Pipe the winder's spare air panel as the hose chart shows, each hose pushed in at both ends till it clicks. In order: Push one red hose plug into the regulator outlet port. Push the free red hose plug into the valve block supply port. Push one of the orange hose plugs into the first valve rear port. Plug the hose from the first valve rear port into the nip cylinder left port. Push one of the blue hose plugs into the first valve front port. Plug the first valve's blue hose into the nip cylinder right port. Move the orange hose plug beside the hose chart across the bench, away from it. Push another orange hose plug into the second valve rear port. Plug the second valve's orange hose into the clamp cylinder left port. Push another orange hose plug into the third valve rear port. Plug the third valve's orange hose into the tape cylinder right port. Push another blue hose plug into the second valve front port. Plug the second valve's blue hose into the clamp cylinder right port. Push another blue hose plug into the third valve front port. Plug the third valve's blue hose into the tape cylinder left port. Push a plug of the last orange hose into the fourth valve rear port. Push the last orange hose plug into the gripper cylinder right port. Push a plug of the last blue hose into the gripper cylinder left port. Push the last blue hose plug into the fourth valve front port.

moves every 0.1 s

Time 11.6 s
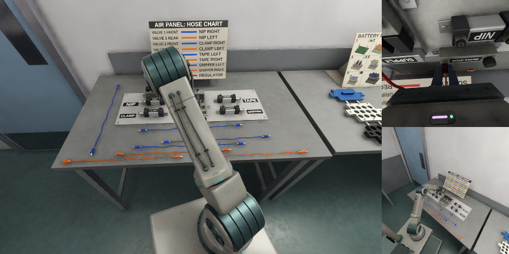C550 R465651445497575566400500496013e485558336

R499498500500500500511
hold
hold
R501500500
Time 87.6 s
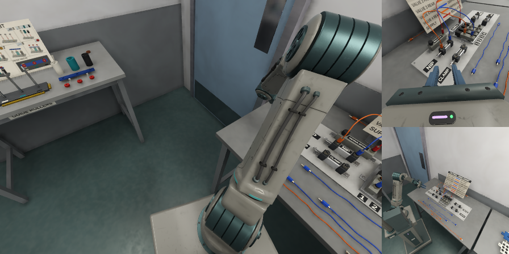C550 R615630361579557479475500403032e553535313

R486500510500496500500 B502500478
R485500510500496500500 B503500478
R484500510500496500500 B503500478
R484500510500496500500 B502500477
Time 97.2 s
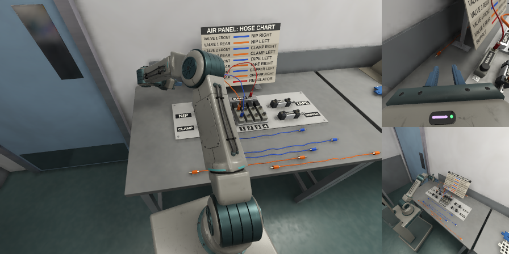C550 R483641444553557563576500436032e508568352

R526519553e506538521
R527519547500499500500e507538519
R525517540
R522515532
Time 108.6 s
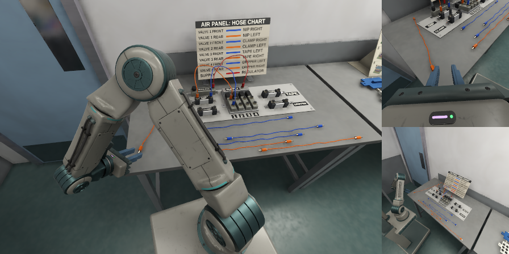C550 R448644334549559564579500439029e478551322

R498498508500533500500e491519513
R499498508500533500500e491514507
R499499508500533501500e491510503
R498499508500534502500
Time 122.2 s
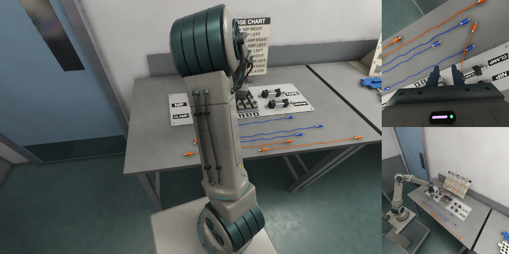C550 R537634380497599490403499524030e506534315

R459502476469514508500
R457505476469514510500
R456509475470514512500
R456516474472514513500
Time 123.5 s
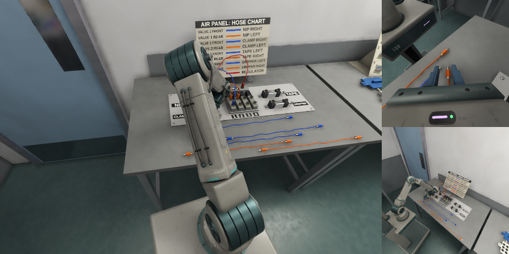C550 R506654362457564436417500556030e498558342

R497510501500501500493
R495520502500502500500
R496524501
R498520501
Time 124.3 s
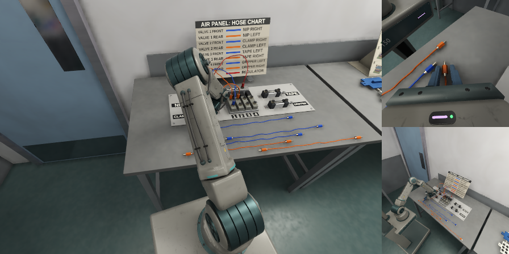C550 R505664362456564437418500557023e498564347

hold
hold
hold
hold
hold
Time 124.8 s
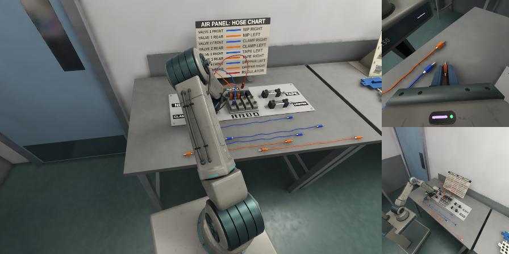C550 R505664363455564437418499557013e498564347

R504490501501500498500e496493494
R506475504503498496500e496483485
R506459508510495493500e494467471
R507452510516491490500
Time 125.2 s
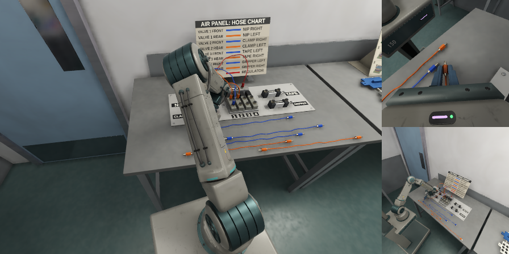C550 R506656364461570440416500555013e497557341

R507450511522488488500
R506452512524486487500
R505455513526486488500
R505458514527486489500
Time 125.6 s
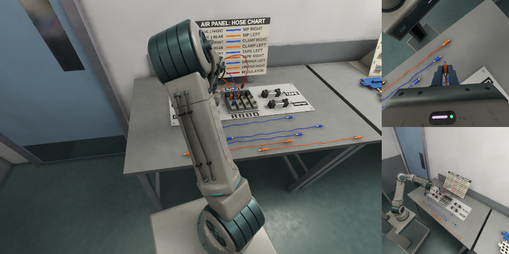C550 R509636369484591462408500539013e496539319

R505461515528486490500
R504463516528485491500
R502465519528485493500
R502468523528486495500
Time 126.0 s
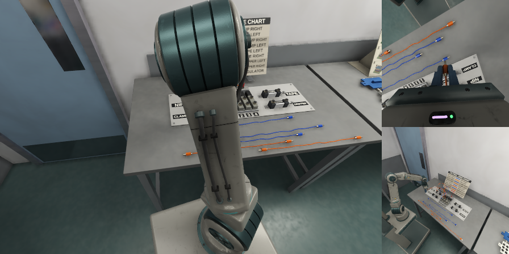C550 R510621376500600499402500519013e505526296

R502477530529486496500
R501489535529486497500
R499508538530486499500
R498523536528486501500
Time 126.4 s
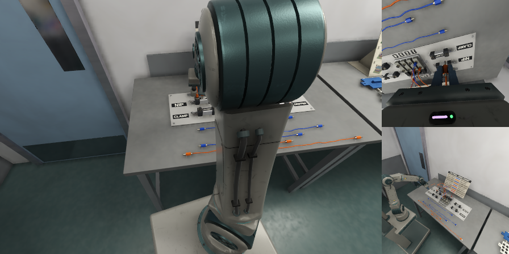C550 R511615387500594534400500502013e514523287

R500524525520490501500
R502516514510496500500
R501510507505498500500e495502508
R500509505503498500500
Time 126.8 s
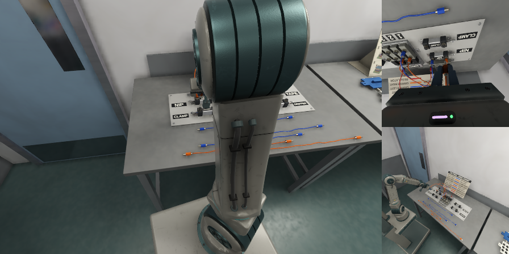C550 R510623396494583556400500490013e513524292

R500510505503499500500
R501509506503499501500
R500509506503498501500
R500509506503498501500
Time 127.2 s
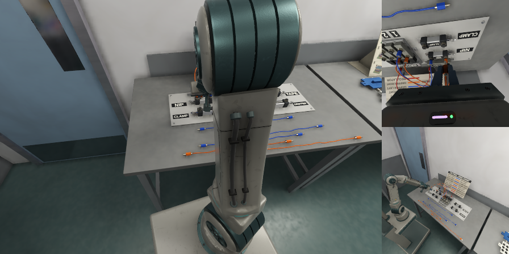C550 R511627399493580559401500488013e514525295

R499510506504498501500
R499510505504498500500
R501510505
R500512506
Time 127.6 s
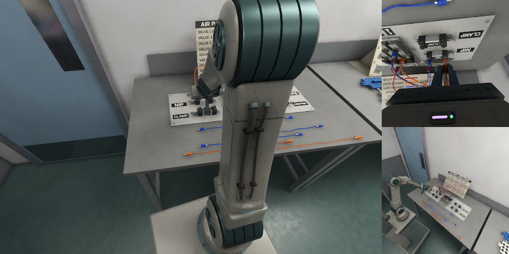C550 R511631401491577563401500486013e521525300

R499515508
R500516508
R499516508501500501500
R498518507
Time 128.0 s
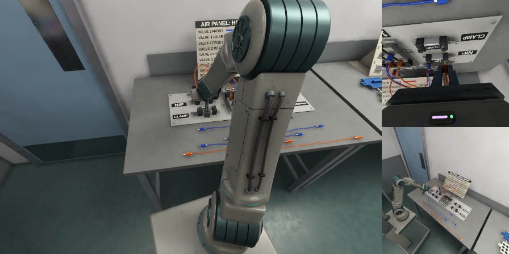C550 R511637404491577563401500486013e530528308

R499519507
R499513505
R499505502
hold
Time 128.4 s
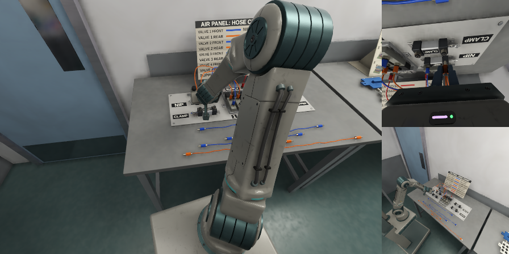C550 R510643406491577563401500486013e535531314

hold
hold
R501506498
R501511496
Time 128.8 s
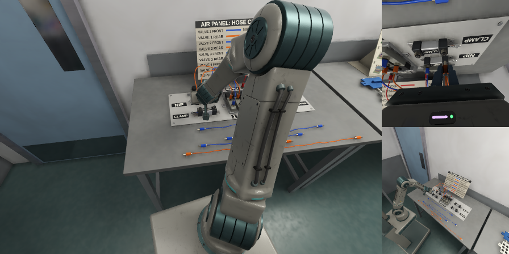C550 R510643406491577563401500486013e536532315

R501513497
R500511500e512507510
R499510500
R500510500
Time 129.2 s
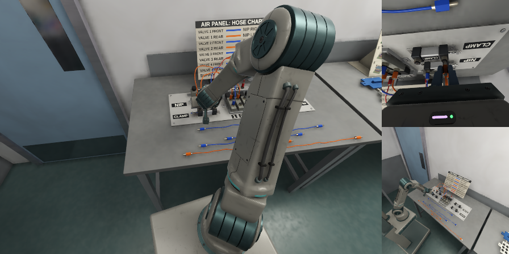C550 R511648405491577564401500486013e540534318

R499512499
R499514499
R499516499
R499519500
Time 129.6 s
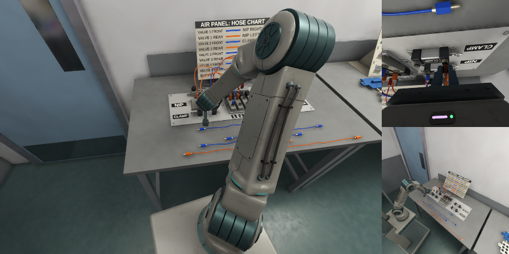C550 R511650406491575565401501486013e543537322

R499516500
R499514499
hold
hold
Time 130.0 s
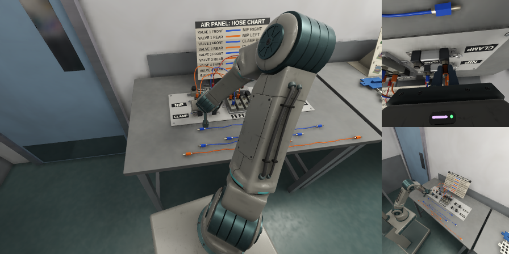C550 R511651406491575566401500486013e544538323

R499506499
R499500499
R499498499
hold
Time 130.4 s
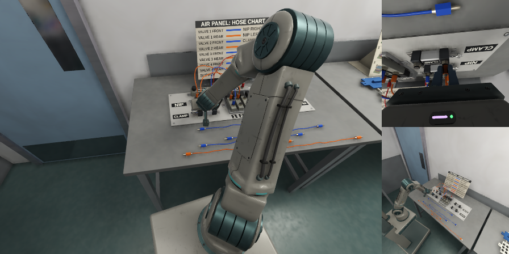C550 R511651405491577564401500486013e542536321

hold
R499498499500499500511
hold
hold
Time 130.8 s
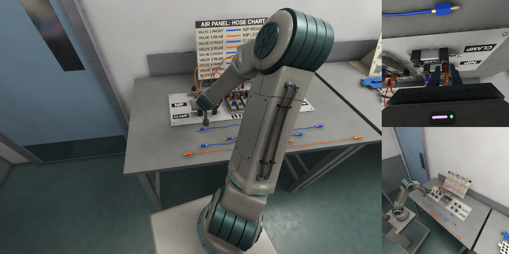C550 R511650405491577564401500485024e542536321

hold
hold
hold
R501488490500500500506
R502476479
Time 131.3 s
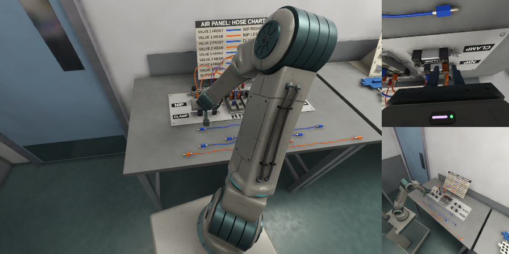C550 R511648402491577563401500485030e541535318

R504466465500501500500
R507468459499502500500
R509479468497505500500
R511490481496507500500e480491474
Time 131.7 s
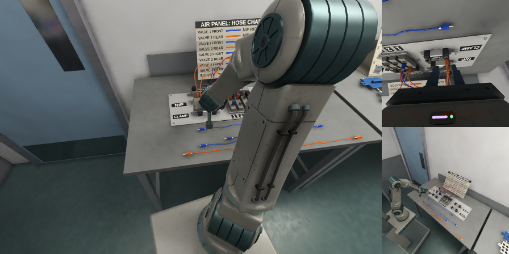C550 R514637389494578562401500490030e533525299

R511497491496509500500
R513498492496509500500
R510498491497509500500
R511498492496509500500
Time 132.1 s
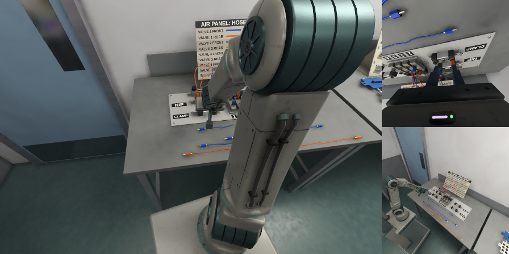C550 R518636386501581559400500502030e528523293

R514499491495511500500
R521498490493517501500
R527498488490524501500
R531499488488528503500
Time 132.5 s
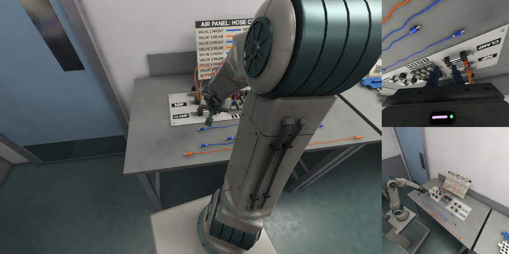C550 R527635382514587547404500528030e528523291

R531500488488530505500
R531499490488531506500
R530499491489532507500
R529500492490532508500
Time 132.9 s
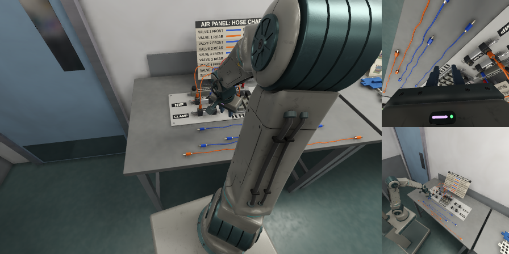C550 R539635377521595524425500566030e531524294

R529500492491531509500
R528500492492531510500
R527500493493531511500e519505510
R525500493495529511500e524506507
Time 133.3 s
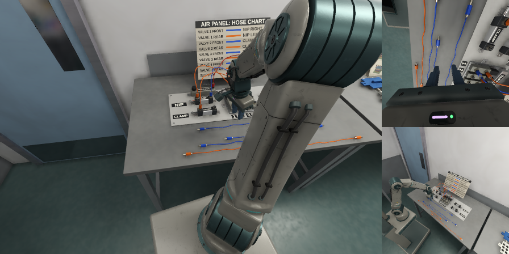C550 R550635375513599506461500592030e538526299

R524500494496527511500e531506503
R523500494497527511500e539508498
R524501495499529512500e546510493
R526501494500530513500e548512487
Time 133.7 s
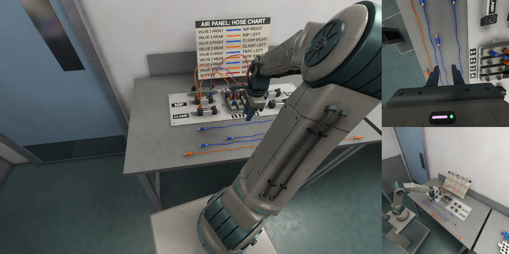C550 R560635372497600501499499600030e552529298

R526501493501531513500e548513482
R526501494502531513500e545514477
R526501493504531513500e542514473
R526501493506531512500e537514468
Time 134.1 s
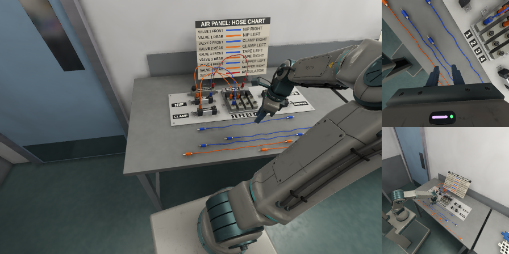C550 R571634370481598509542500591030e571534290

R525502493507531511500e532513465
R525503494508531510500e527513464
R526502494509531510500e521512463
R527503493510531509500e517512462
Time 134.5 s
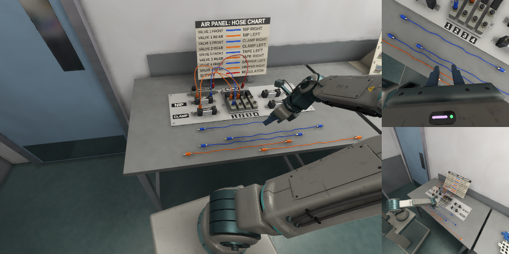C550 R581635367475592530577500564030e582539275

R527503493511531507500e516513460
R527504493512531506500e514513461
R528505493513531505500e509511464
R530507493513531503500e502507471
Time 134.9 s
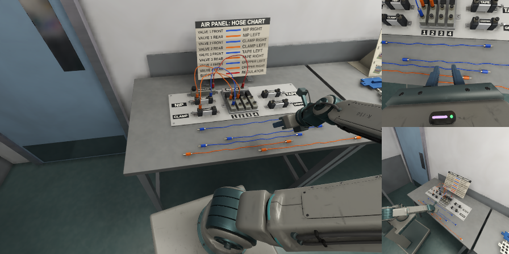C550 R593637365487583554597500524030e587544260

R531508493513531502500e494500481
R532510493513531501500e486489498
R532514492513531499500
R530519493512529498500e473473546
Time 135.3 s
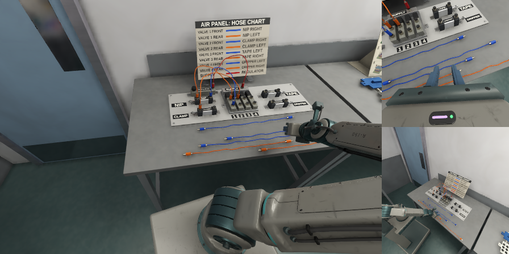C550 R606642362513572568598500481030e582541258

R527523494511525497500e479481558
R524524495509520496500e491493555
R517524495504512497500e502503541
R509521496501506498500e507507527
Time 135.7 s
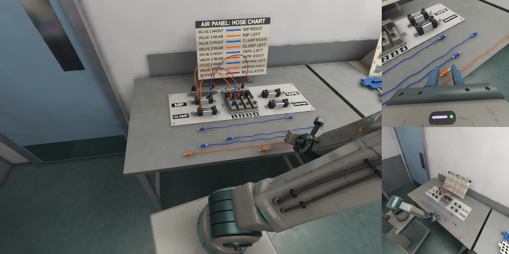C550 R615652360531564570591501459030e579537278

R503513498e505505514
hold
hold
R500500500
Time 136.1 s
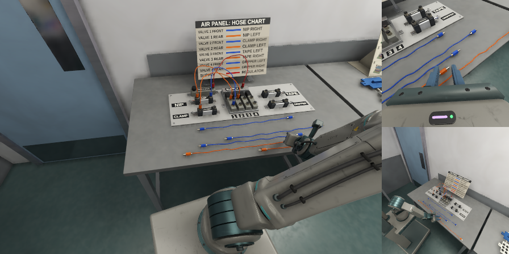C550 R615654359532564570591500458030e580539281

R500501501499501500493
R500501501500504500500
R499501501500507500500
R499501501500508500500e487495522
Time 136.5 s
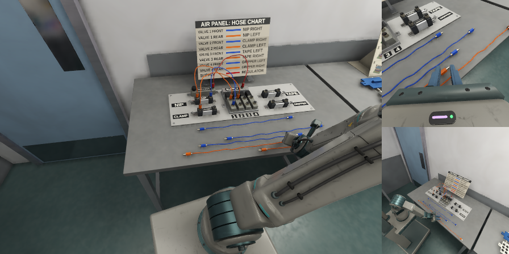C550 R615655360537564567588500452023e579538284

R499501502499508500500e481494530
R499502502499509500500e474494538
R499501501500509500500e468494543
R499501501500509500500e464497546
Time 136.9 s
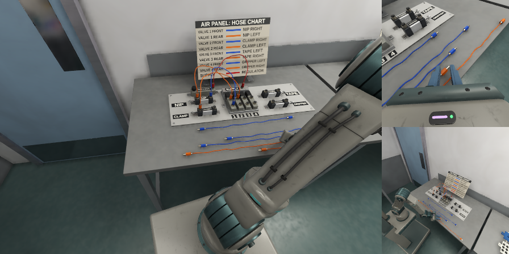C550 R614656360544565562582501442023e569536298

R500500501500509499500e462499545
R500501501500509499500e461503544
R500501501500508500500e459506543
R500499501500508500500e457509541
